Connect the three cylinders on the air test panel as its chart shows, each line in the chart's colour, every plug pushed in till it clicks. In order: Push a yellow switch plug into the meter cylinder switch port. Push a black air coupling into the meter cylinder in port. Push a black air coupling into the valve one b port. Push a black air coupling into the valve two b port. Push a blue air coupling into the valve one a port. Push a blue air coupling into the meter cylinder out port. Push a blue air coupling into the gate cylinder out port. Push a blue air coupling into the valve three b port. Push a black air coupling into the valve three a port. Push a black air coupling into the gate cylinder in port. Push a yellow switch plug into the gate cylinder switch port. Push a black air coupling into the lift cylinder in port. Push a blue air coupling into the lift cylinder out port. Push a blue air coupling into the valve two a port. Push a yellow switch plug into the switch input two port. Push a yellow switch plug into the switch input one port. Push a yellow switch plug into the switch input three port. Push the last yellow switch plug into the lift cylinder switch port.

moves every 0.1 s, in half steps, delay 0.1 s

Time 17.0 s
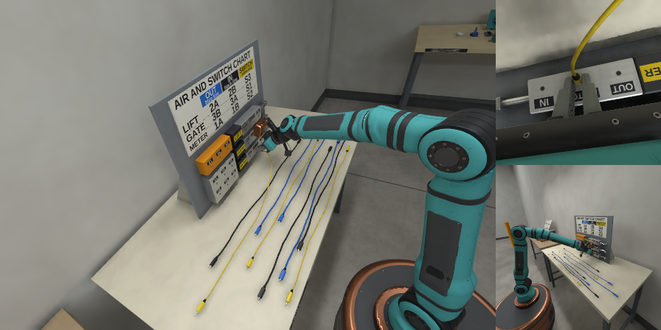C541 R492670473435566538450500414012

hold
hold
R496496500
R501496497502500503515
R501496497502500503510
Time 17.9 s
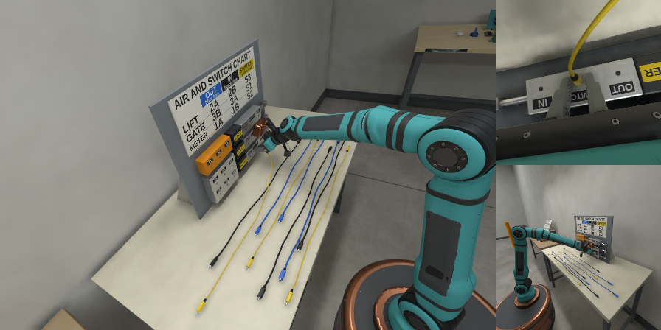C541 R492671473435565538450500413021

R536464479
R567448468500510500500
R590442468500520500500
R603460478500538500500
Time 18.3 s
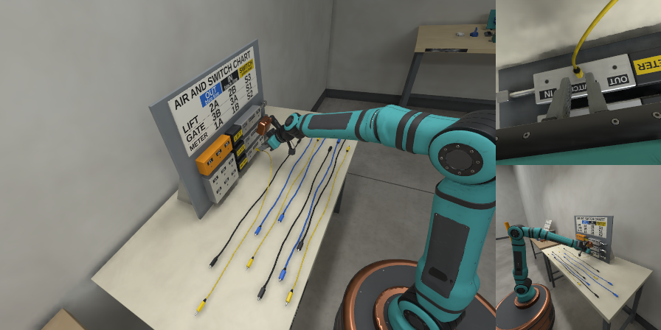C541 R498666470435565539448500414021

R602486491499550498500
R587506500499552498500
R572508503500548500500
R564508505501542499500
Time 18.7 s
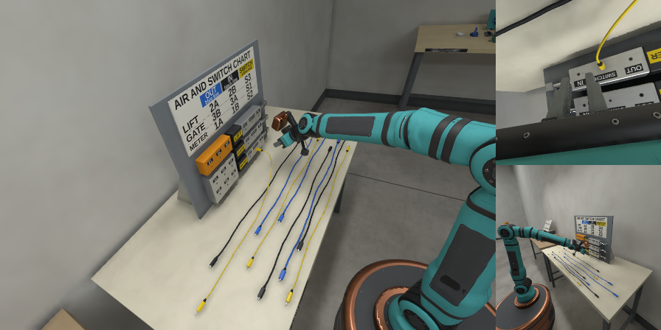C541 R517661467448566555427499431021

R561508504501540498500
R562508503501540498500
R561508500500540500500
R565508501500542500500
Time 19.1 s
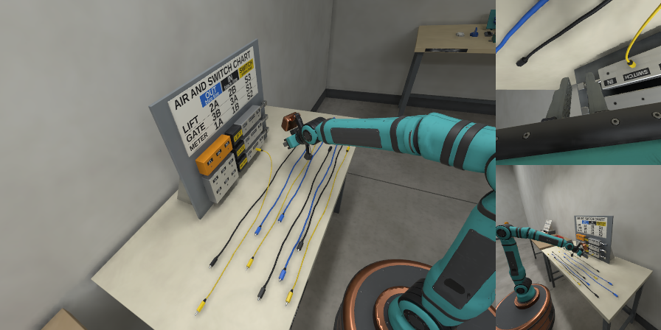C541 R528663468464566566412500453021

R572510502500546500500
R580510503501552498500
R587510501502556499500
R594512502502560498500
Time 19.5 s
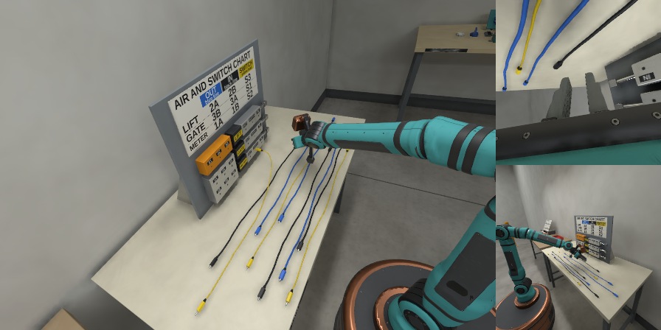C541 R541666469484566573402499479021

R599512498502564498500
R598512499500564498500
R596512497500562498500
R591512496500558498500
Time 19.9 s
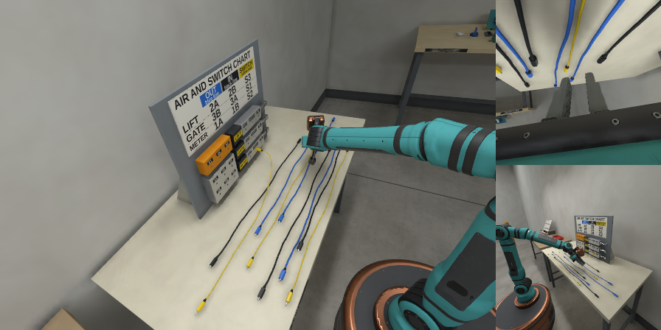C541 R559668469513566574402499518021

R575510494501550498500
R555506494499538498500
R529502495499522498500
hold
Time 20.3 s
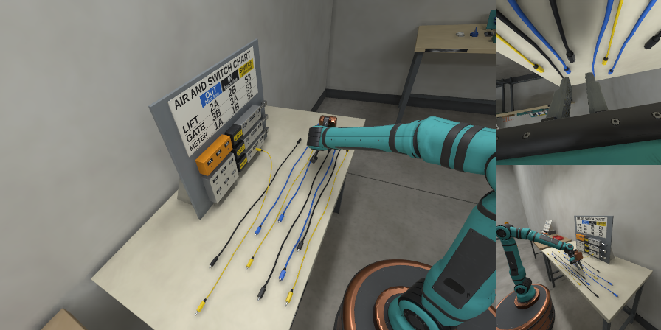C541 R573670468535565567412499547021

hold
R510510513
R518524527
R526536540
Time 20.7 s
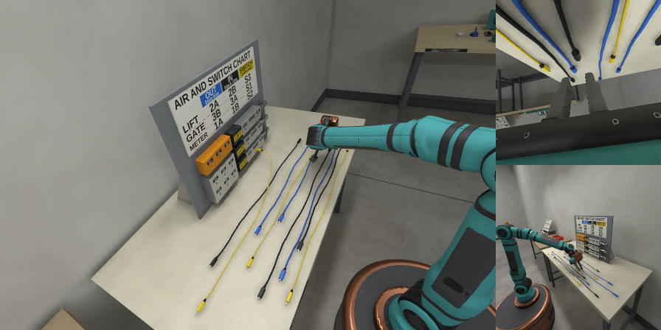C541 R574671468538566565414500551021

R527540542
R521536532
R514532520
R507526508502502499500
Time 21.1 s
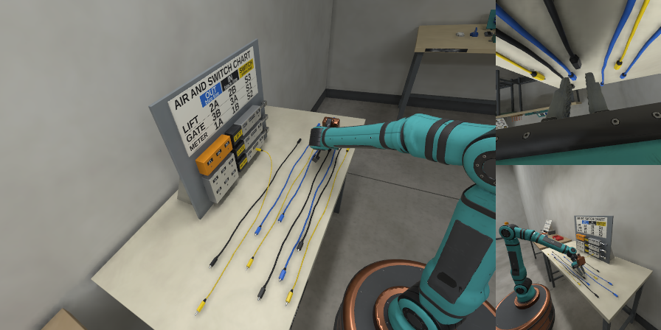C541 R579679476539566565414500551021

R504522502
R501520502
R501518502
hold
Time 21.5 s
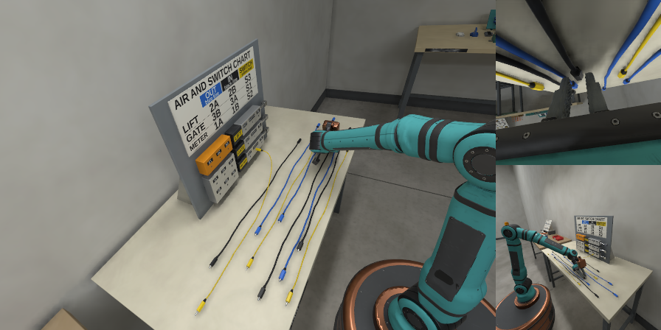C541 R580684478540565565414500552021

R502502499
hold
R501498497501500502479
hold
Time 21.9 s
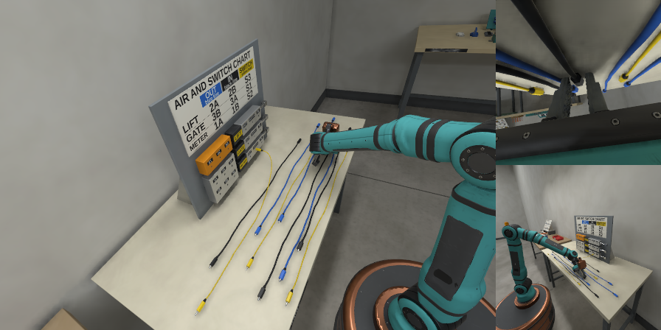C541 R580685478539565565414500552021

hold
hold
R501492497
R499470498500498500500
R492446498500492500500
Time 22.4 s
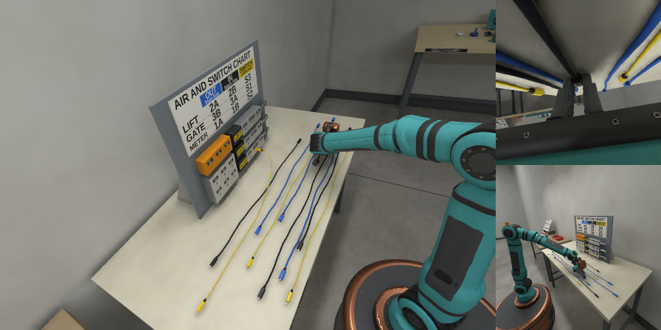C541 R580685478539565565414500552013

R468432501500476500500
R441436502500458500500
R420454503500444500500
R412472503501438502500
